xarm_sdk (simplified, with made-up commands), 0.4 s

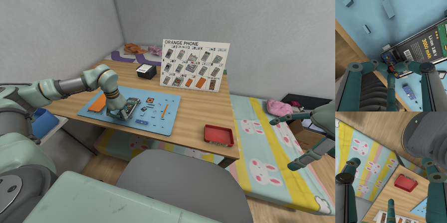R 334 -307 197, 0 0 -100, 0 100 0, 142, tips 0 -82 147, 71 41 147, -71 41 147. L 404 357 25, -4 0 -100, 100 1 -4, 18, tips 0 17 133, 15 -9 132, -14 -8 132. Base. Camera 100 21 500, 64 17 -75, 26 -97 0
right.set_servo_cartesian([334.1, -307.1, 197.3, -180.0, -0.2, 179.8])
right.set_gripper_position(850)
right.move_thumb(0.0, -81.8, 146.7)
right.move_index(70.7, 40.8, 146.7)
right.move_middle(-70.7, 40.8, 146.7)
left.set_servo_cartesian([404.3, 357.3, 25.2, -177.8, -0.2, 90.6])
left.set_gripper_position(108)
left.move_thumb(0.0, 17.2, 132.8)
left.move_index(14.8, -8.8, 132.4)
left.move_middle(-14.5, -8.1, 132.4)
base.move(0.0, 0.0, 0.0)

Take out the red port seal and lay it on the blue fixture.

right.set_servo_cartesian([333.9, -307.2, 197.3, -180.0, -0.2, 179.9])
left.set_servo_cartesian([404.2, 357.1, 22.8, -177.9, -0.2, 90.6])
left.set_gripper_position(102)
left.move_thumb(0.0, 15.3, 132.9)
left.move_index(13.3, -7.8, 132.3)
left.move_middle(-13.8, -7.6, 132.4)
